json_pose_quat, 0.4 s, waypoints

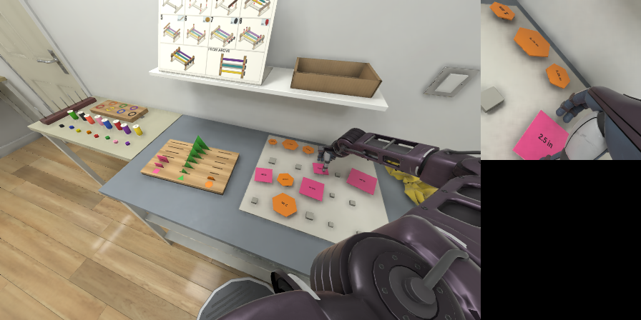R 357 -561 45, -11 8 -99, 77 -62 -14, 55, tips 12 6 105, 20 73 105, 5 73 105, -8 33 56, -18 33 50. Base. Head -28 47. Camera 120 -41 555, 60 -32 -73, -47 -88 0
{"arm": {"position": [0.357, -0.561, 0.045], "rotation": [0.061, -0.901, -0.429, 0.031], "gripper": 0.055, "thumb": [0.012, 0.006, 0.105], "index": [0.020, 0.073, 0.105], "middle": [0.005, 0.073, 0.105], "ring": [-0.008, 0.033, 0.056], "little": [-0.018, 0.033, 0.050]}, "base": [0.000, 0.000, 0.000], "head": [-0.489, 0.819]}

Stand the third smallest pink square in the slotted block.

{"arm": {"position": [0.355, -0.560, 0.025], "gripper": 0.054, "middle": [0.005, 0.072, 0.105], "ring": [-0.008, 0.034, 0.055]}, "head": [-0.491, 0.819]}
